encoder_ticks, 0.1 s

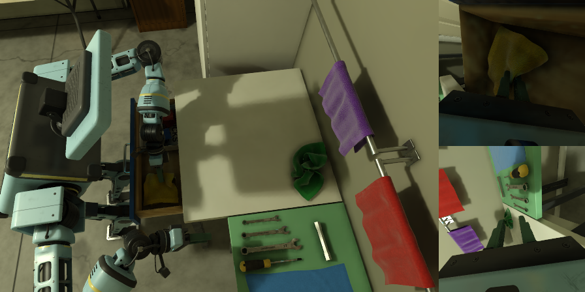R joints 126 92 -81 138 43 -54 -29, 529 -387 254, 90 0 -43, -43 0 -90, 30. L joints 132 18 -112 121 72 -33 108, 377 -83 49, -2 -61 -79, 3 79 -61, 10. Torso joints 247. Base. Camera 558 -548 1212, 6 44 -90, 99 -16 -1
3479,3098,1132,3617,2541,1430,1722,30,3551,2257,773,3424,2864,1668,3282,10,247,0,0,2048

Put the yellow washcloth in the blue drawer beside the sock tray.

3471,3098,1123,3617,2526,1436,1731,30,3522,2284,754,3429,2820,1699,3280,5,253,0,0,2048
